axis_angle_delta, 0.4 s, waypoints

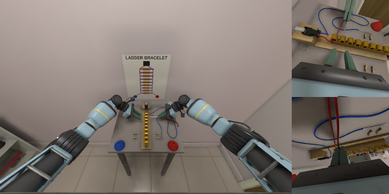R 590 -104 55, -1 71 -70, -100 0 1, 3. L 592 49 54, 0 -71 -71, -100 0 0, 26. Base. Head 0 40. Camera 138 0 620, 77 0 -64, 0 -100 0

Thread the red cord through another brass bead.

right position: 0.0 0.0 0.0; rotation: 0.00 -0.73 0.69 0.1; gripper: 0.0
left position: 0.0 0.0 0.0
